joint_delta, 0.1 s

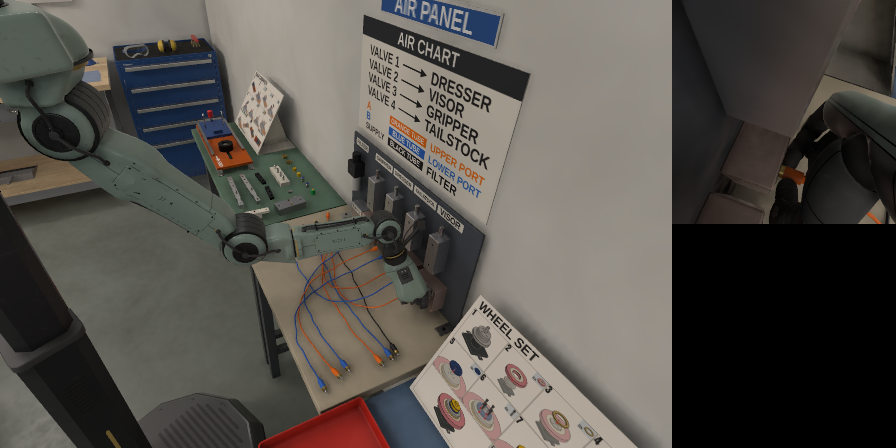R joints 37 35 59 -13 -75 91, 635 -438 39, 47 17 -87, -41 -83 -39, 1, tips 19 43 128, 24 73 131, 8 54 76, -13 52 68. Torso joints 744. Base. Camera -123 -789 889, 61 52 -60, 65 -76 1

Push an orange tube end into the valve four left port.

R500501500500499499508t501493501i499505499m500499503r500499503 B500500500
